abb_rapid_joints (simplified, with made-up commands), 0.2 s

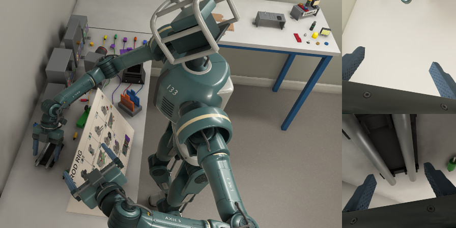R joints 54 17 -63 63 -112 57 151, 594 -28 32, 25 49 -84, -89 45 0, 81. L joints 62 93 -44 108 -21 60 -44, 410 289 457, 36 -90 -24, 87 42 -28, 110. Torso joints 492. Base. Camera 366 757 1226, -22 -60 -77, -97 22 10
T_ROB_R: MoveAbsJ [53.8,17.3,-62.5,63.4,-111.5,56.8,150.6], v10, fine, tool0;
T_ROB_R: g_MoveTo 81.5;
T_ROB_L: MoveAbsJ [62.1,92.9,-44.1,107.9,-21.0,59.8,-44.2], v10, fine, tool0;
T_ROB_L: g_MoveTo 110.0;
Set_torso [491.8];
Set_base [0.0,0.0,0.0];

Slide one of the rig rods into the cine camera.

T_ROB_R: MoveAbsJ [53.6,22.4,-62.0,71.2,-111.4,59.6,153.8], v200, fine, tool0;
T_ROB_R: g_MoveTo 41.5;
Set_base [0.1,0.0,0.0];
